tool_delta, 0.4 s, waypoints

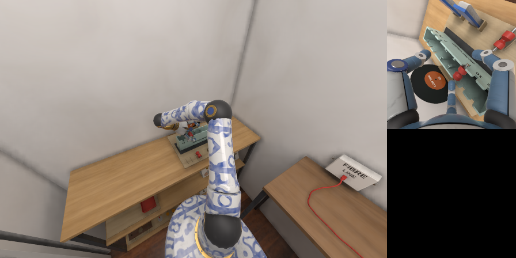R -3 581 601, 65 66 37, -58 75 -32, 89, tips 0 -53 146, 45 26 146, -45 27 146. Base. Camera 1533, 0 68 73, 100 0 0

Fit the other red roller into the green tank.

R581523489490501499501t500500500i500500500m500500500 B500500500
